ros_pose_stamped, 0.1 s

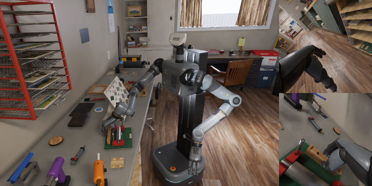R 679 47 799, 0 0 -100, 95 -31 0, 14, tips 17 31 123, 25 62 124, 6 61 124, -14 60 121. L 239 435 634, 0 0 -100, -71 -70 0, 96, tips 17 13 122, 29 -106 123, 6 -107 125, -18 -107 121. Base. Camera 902 1078 1568, -38 -83 -41, -90 43 -4
right_pose: {position: {x: 0.6792, y: 0.0467, z: 0.7993}, orientation: {x: -0.809, y: -0.588, z: -0.002, w: 0.001}}
right_gripper: {position: 0.0138}
right_thumb: {thumb_x: 0.0171, thumb_y: 0.0312, thumb_z: 0.1234}
right_index: {index_x: 0.0249, index_y: 0.0620, index_z: 0.1240}
right_middle: {middle_x: 0.0056, middle_y: 0.0612, middle_z: 0.1242}
right_ring: {ring_x: -0.0138, ring_y: 0.0604, ring_z: 0.1206}
left_pose: {position: {x: 0.2393, y: 0.4352, z: 0.6339}, orientation: {x: 0.923, y: -0.385, z: 0.000, w: 0.002}}
left_gripper: {position: 0.0960}
left_thumb: {thumb_x: 0.0169, thumb_y: 0.0127, thumb_z: 0.1219}
left_index: {index_x: 0.0291, index_y: -0.1060, index_z: 0.1235}
left_middle: {middle_x: 0.0056, middle_y: -0.1069, middle_z: 0.1246}
left_ring: {ring_x: -0.0180, ring_y: -0.1070, ring_z: 0.1210}
base: {forward: 0.0000, left: 0.0000, turn_left: 0.000}

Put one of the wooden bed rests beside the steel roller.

right_pose: {position: {x: 0.6793, y: 0.0464, z: 0.7972}, orientation: {x: -0.810, y: -0.586, z: -0.002, w: 0.002}}
right_gripper: {position: 0.0012}
right_ring: {ring_x: -0.0138, ring_y: 0.0610, ring_z: 0.1211}
left_pose: {position: {x: 0.2395, y: 0.4351, z: 0.6340}, orientation: {x: 0.923, y: -0.385, z: 0.000, w: 0.002}}
base: {forward: 0.0000, left: -0.0001, turn_left: 0.000}
